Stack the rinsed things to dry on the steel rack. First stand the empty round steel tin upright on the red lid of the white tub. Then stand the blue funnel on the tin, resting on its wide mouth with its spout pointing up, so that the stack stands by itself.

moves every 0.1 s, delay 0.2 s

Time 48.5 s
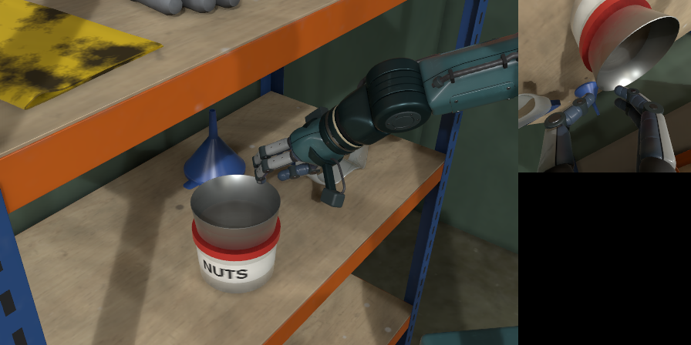C534 R505616422441571538421458455027t500479622i510520623m490520623e595564393

R489512547519501501500t500497500i500503500m500503500
R488513544519500501500
R488513540519500501500
R487512535519500501500
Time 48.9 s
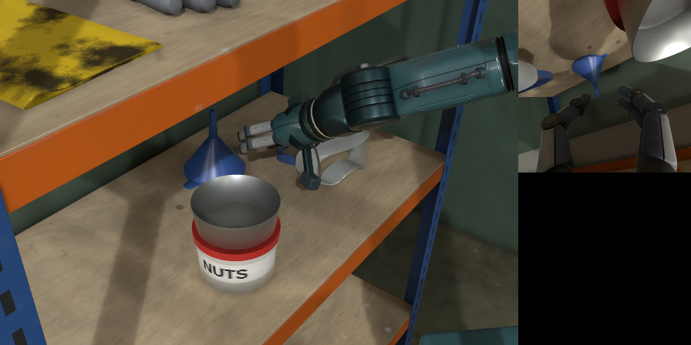C534 R500618443442559555420471447035t500475622i510524623m490524623e587568397

R486511530519500501500
R485511526519500501500e482538507
R486511522518500501500
R488509517515500500500
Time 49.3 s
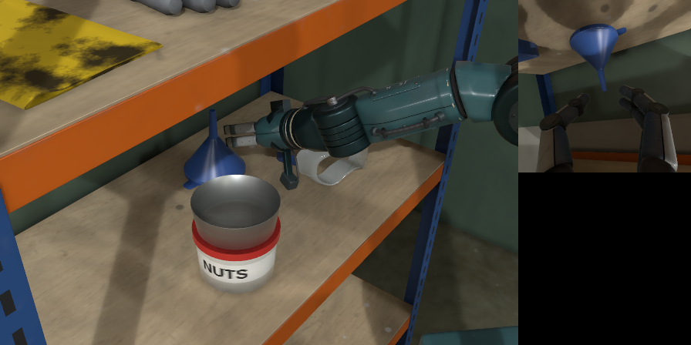C534 R494623459441542569420486441037t500473622i510525623m490525623e578579401

R491507512512499500500
R495504506
hold
R502499499501500501500
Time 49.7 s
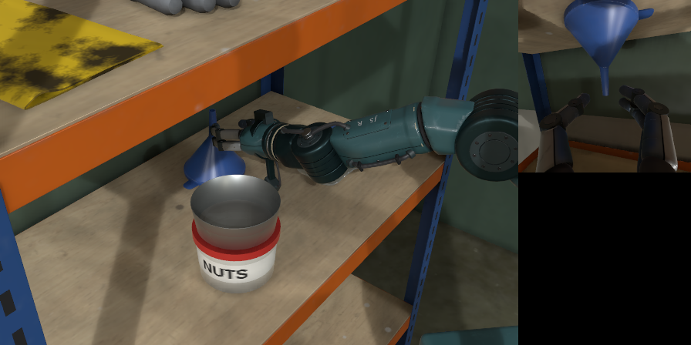C534 R488627468441526577420499439037t500473622i510525623m490525623e572592404

hold
R501499499
R500499500t500502500i500498500m500498500
R496501506t500503500m500497500
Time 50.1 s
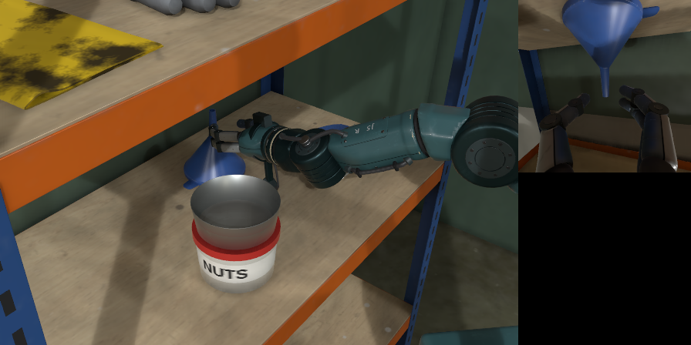C534 R488627468441524577421500439037t500473622i510525623m490525623e572594404

R491504513i500497500
R488505516
R488505515t500504499i500496499m500496499
R491503511500500500500t500501500i500499500m500499500
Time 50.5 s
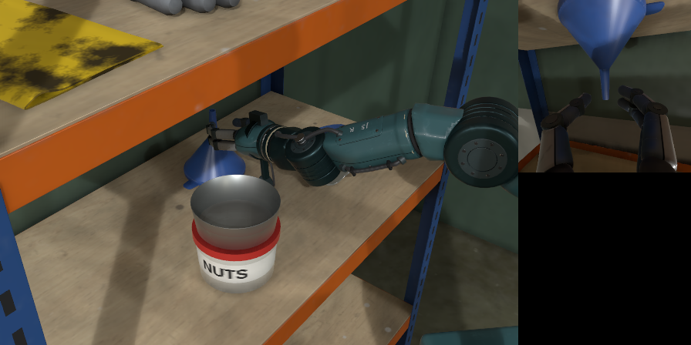C534 R485628471441524577420500439033t500476622i510524623m490523623e569595407

R495501507t500504500i500497500m500497500
R499500503t500501501i500499501m500499501
Rt500502500i500498500m500498500
R501499499t500499500i500500501m500499500
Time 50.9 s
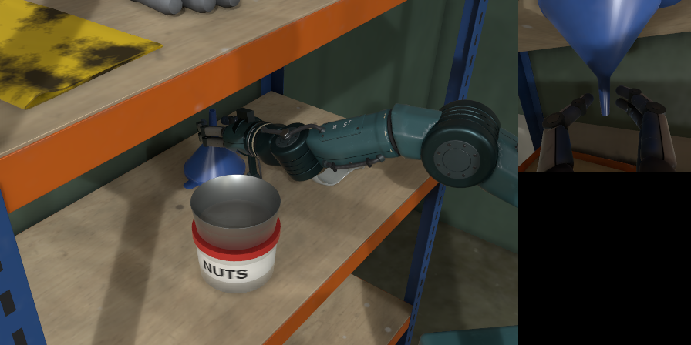C534 R481630477441524577420500439028t500478622i510521623m490521623e565598411

Rt500504500i500496500m500496500
Ri500495500m500495500
Rt500504500i500494500m500495500
Rt500504500i500495500m500495500
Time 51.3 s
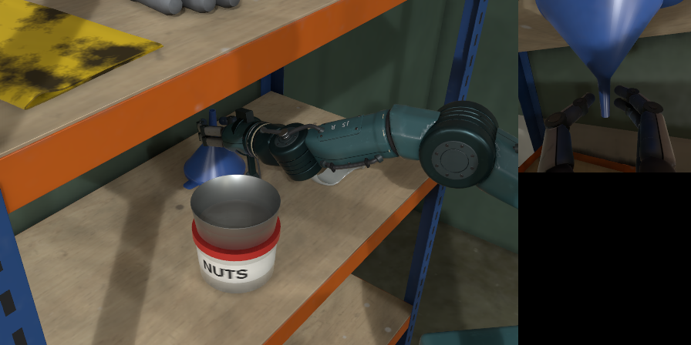C534 R481630477441524577420500439025t500480622i510519624m490519623e565599411

Rt500504500i500494500m500495500
Rt500504500i500494500m500495500
Rt500499500i500499499m500495500
Rt500503499i500497499m500498499
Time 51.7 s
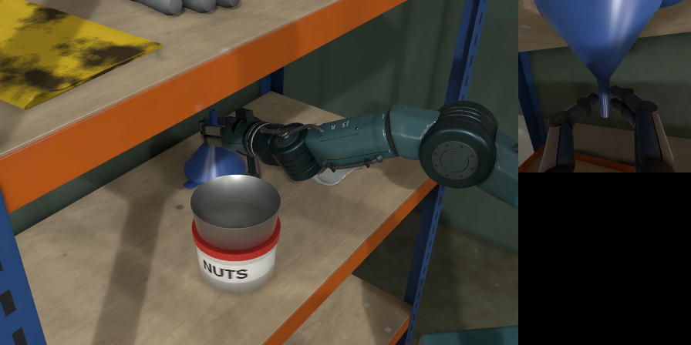C534 R481630477441524577420500439014t500485622i510513624m490513623e565599411

Rt500507497i500495498m500496498
Rt500508497m500497498
R501498499
R501493499i500495498
R501486499m500496498
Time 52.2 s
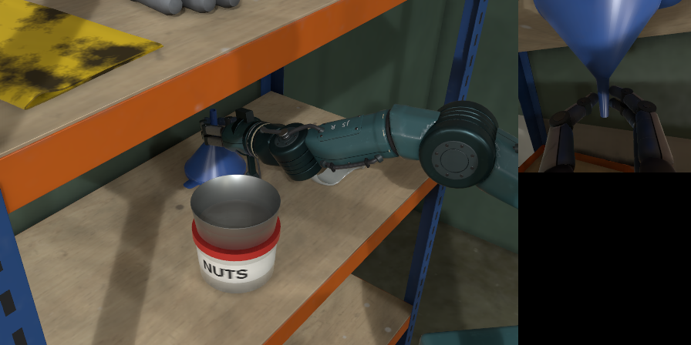C534 R481630477441524577420500439013t500485622i510512624m490512623e565599411

R502481499t500506498
R502479499
R501483499
R501488499
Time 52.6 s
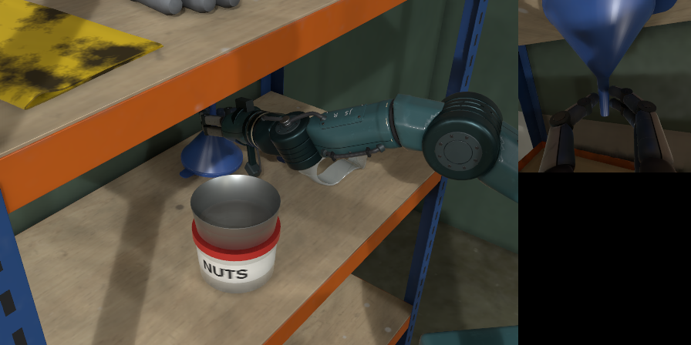C534 R481624477441524577421500439011t500486622i510511623m490512623e565595411

R501493499
hold
hold
hold
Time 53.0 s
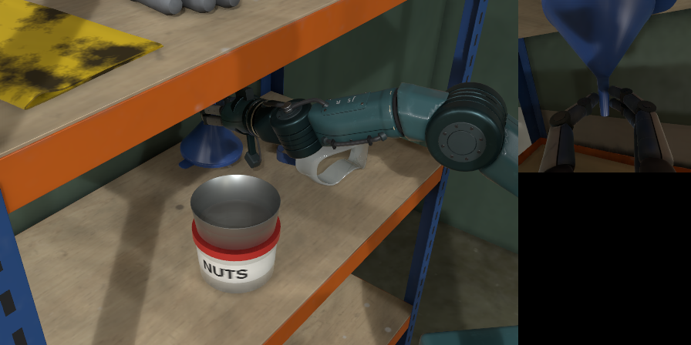C534 R481620477441524577421500439011t500486622i510511623m490512623e566592411

hold
hold
R501498499
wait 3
R505492492500501500500
R508483484499502499500
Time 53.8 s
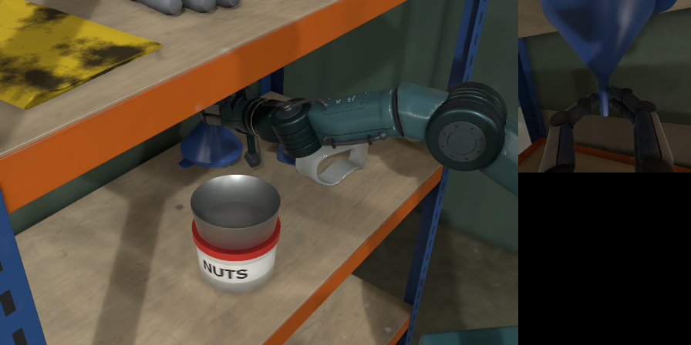C534 R481620477441524577420500439011t500486622i510511623m490512623e566592411

R512473475499503499500
R515466469499504499500
R516464465499504499500
R516464462499505499500
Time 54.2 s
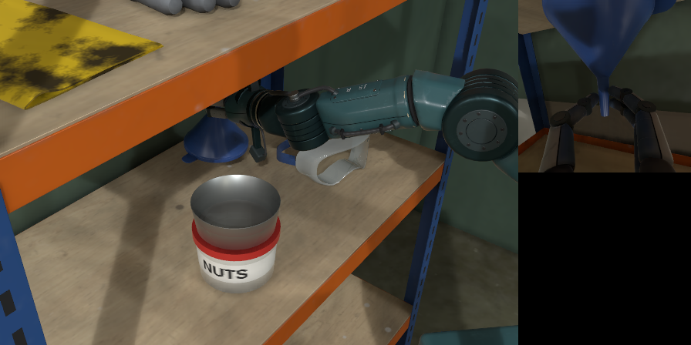C534 R484612470444525579419500442011t500486622i510511623m490512623e568586407

R515468459498505499500
R513473454498505499500
R510479451498505500500
R508485449499505500500
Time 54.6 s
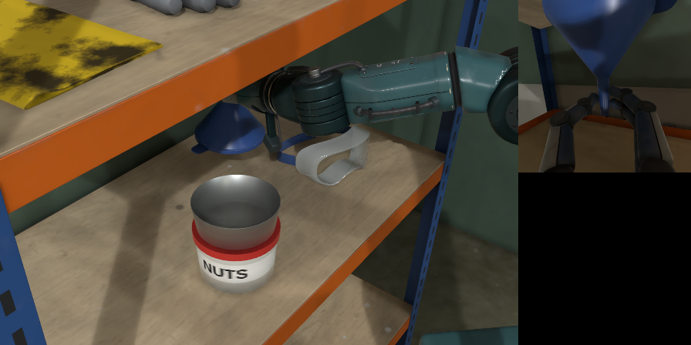C534 R490598453449528582415500447011t500486622i510511623m490512623e575575398

R506491449499505499500
R504495451499504499500
R503498456499504499500
R503500461499504500500
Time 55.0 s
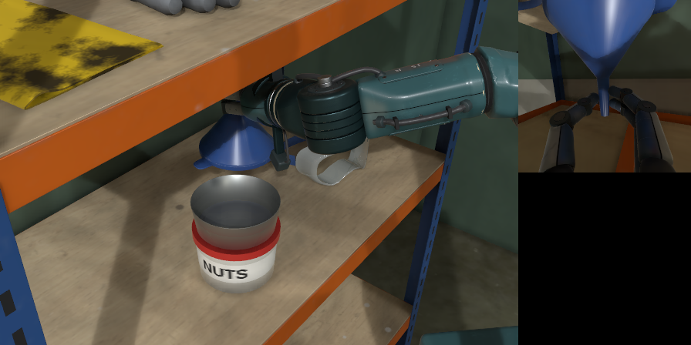C534 R493592432455530584412500453011t500486622i510511623m490512623e577570390

R502502466499503500500
R502503471499502500500
R502506478499502500500
R502509486
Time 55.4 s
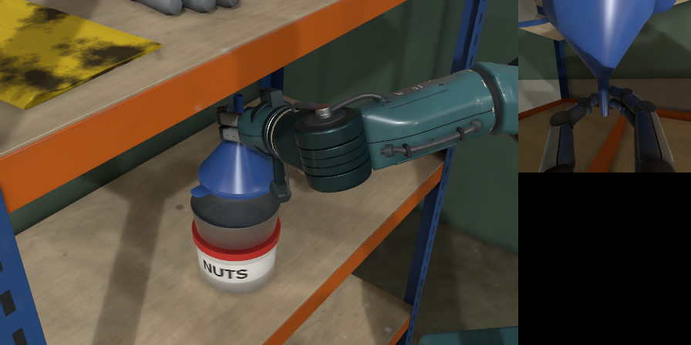C534 R494593416459531586410500457011t500486622i510511623m490512623e574571384

R502510493
R502508498t500506498i500497499
R501505500
hold
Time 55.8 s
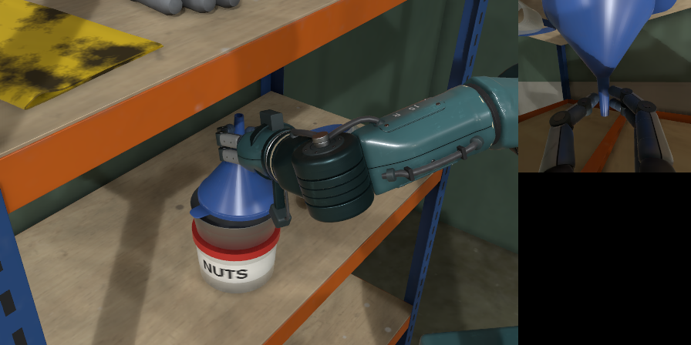C534 R494596411460532586409499458011t500486622i510511623m490512623e572572381

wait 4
R501500500
hold
hold
Rt500503499i500499500m500497499
Rt500499500i500499500m500499500
Rt500498500i500502500m500502500
Rt500498500i500503500m500503500
Rt500497500i500504500m500504500
Rt500495500i500507500m500506500
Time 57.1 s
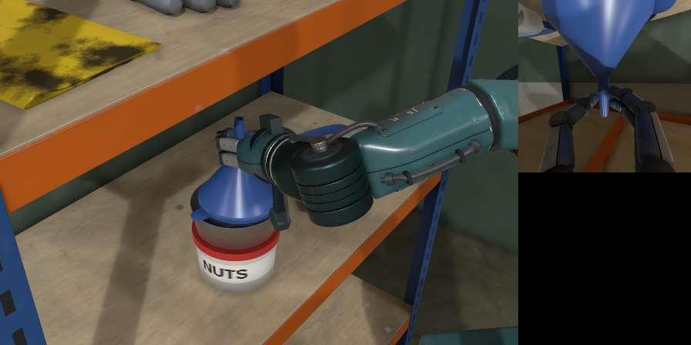C534 R494597411460532586409499458013t500484622i510512623m490512623e571572381

Rt500497500
Rt500498500
Rm500502500
Ri500501500
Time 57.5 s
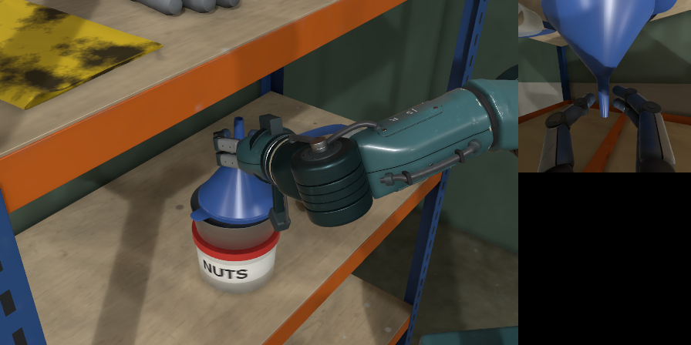C534 R494598411460532586409499458023t500480622i510518623m490518623e571572381

R503499496t500496500i500504500m500504500
R506499489
R510498480t500492500i500508500m500508500
R514498472500501500500t500492500i500508500m500508500
R516499466500502500500t500493500i500507500m500507500e497494490
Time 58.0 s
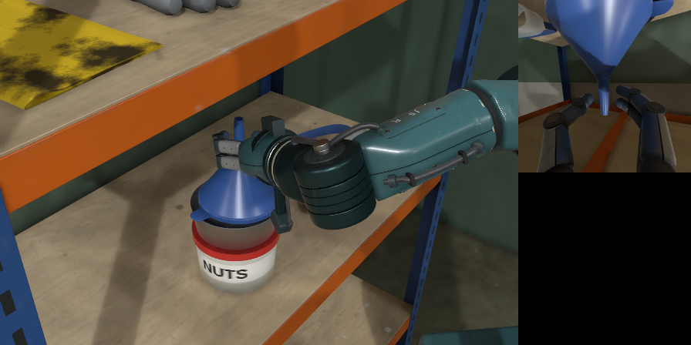C534 R495597409460532586409499458031t500477622i510522623m490522623e572572380

R516500463500503500500t500492500i500508500m500508500e492495488
R514502464500504500500i500507500m500507500e490500485
R512503468500505500500t500494500i500506500m500506500
R510502475500504500500t500496500i500505500m500505500
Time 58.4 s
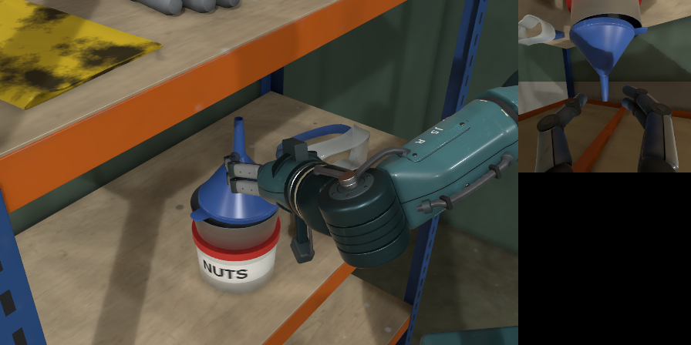C534 R501597396462532587408499460048t500468622i510530623m490530623e572570376

R508502482500503500500t500497500m500503500
R505501490
hold
R502500500
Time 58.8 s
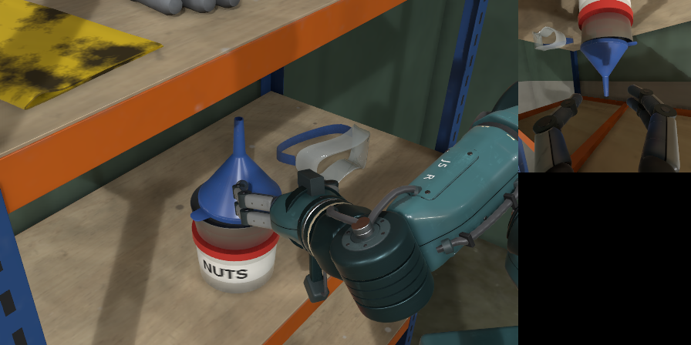C534 R505598384467532589406499465060t500462622i510537623m490537623e568571370

hold
hold
hold
hold
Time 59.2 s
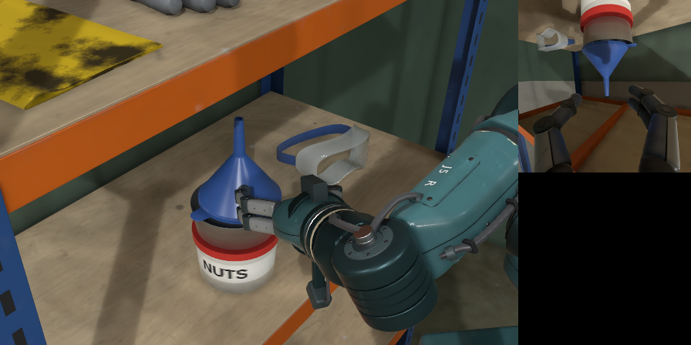C534 R506599383467532589406499465061t500462622i510537623m490537623e568572370

hold
hold
hold
hold
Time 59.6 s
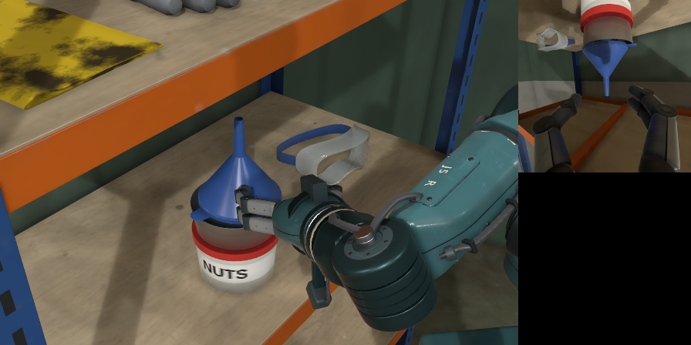C534 R506599383467532589406499465061t500462622i510537623m490537623e568572370

done
